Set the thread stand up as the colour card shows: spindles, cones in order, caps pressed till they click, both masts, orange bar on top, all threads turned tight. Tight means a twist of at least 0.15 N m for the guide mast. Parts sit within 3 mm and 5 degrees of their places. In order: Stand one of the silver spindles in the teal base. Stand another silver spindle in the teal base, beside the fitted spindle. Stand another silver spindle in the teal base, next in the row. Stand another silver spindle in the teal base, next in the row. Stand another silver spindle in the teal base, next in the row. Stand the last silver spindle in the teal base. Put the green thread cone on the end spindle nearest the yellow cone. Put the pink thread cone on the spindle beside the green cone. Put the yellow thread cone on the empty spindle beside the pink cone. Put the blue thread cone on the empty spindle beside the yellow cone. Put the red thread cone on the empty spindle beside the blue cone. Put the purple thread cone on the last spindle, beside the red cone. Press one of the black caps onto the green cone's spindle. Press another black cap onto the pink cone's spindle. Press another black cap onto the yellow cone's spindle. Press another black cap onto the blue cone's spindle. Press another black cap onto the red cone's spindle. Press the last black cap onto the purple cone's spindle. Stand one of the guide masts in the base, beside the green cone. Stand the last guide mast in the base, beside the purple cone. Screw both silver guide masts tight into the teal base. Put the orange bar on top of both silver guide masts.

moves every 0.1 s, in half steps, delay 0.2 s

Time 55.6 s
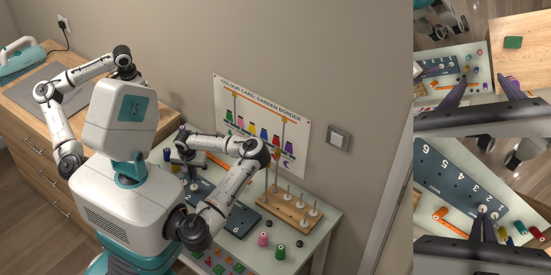C545 R463865561504598517402500521006e519776508 L413811607505600506426500567090e341767582

R500506500
R500506500
R500506500
R500508500
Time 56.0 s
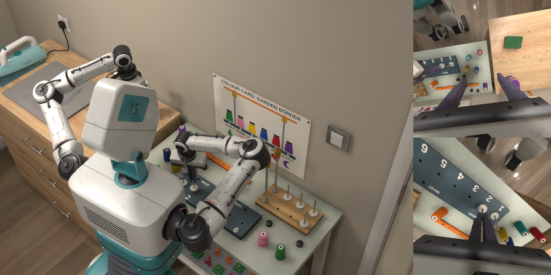C545 R463867561504598517402500521006e519776508 L413811607505600506426500567090e341767582

R500508500
R500508500
R500506500
R500506500
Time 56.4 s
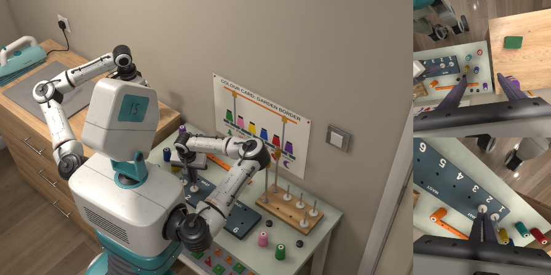C545 R463868561504598517402500521006e519777509 L413811607505600506426500567090e341767582

R500508500
R500506500
hold
hold
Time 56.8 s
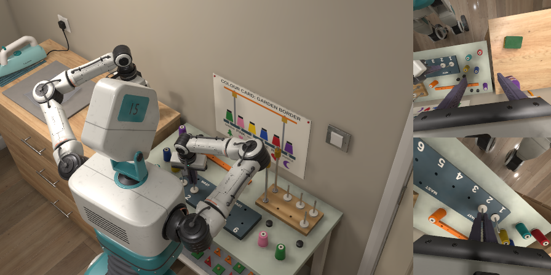C545 R463870561504598517402500521006e519778509 L413811607505600506426500567090e341767582

R500502500500500500516
hold
hold
hold
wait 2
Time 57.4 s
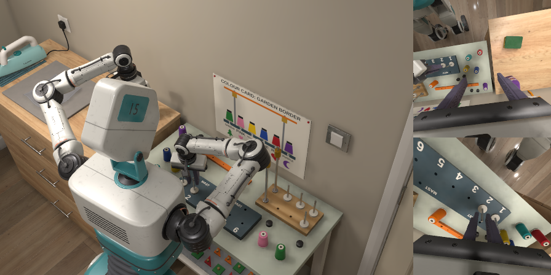C545 R463870561504598517402500521022e519779509 L413811607505600506426500567090e341767582

R500490500
R500470500
R501452498
R505444493
R516448476500496500508
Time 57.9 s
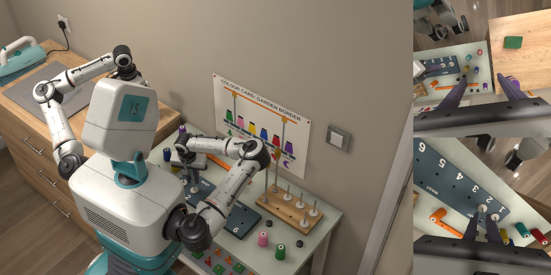C545 R463867561504598517402500521022e519777508 L413811607505600506426500567090e341767582

R534462449500492500500e541470452
R547478426500492500500e554476436
R554490416500490500500e561488424
R555496412497488501500e560496416
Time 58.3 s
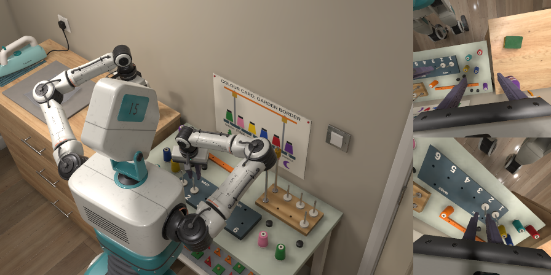C545 R467856555503598518402500518022e524771502 L413811607506600506426500567090e341767582

R555498412497490501500e557498409
R559500414498490499500
R564498416498488499500
R570498423498486499500
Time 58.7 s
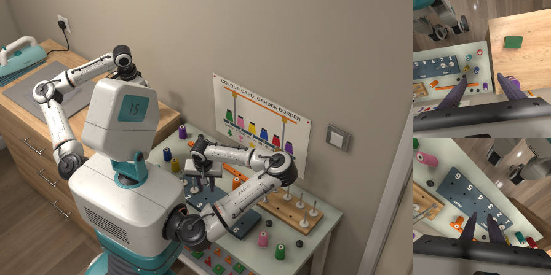C545 R479855536501598518401499510030e538769483 L413811607506600506426500567090e341767582

R579498433498486499500
R589498450498486499500
R596496470498484499500e506528390
R600496493498484499500e499522424
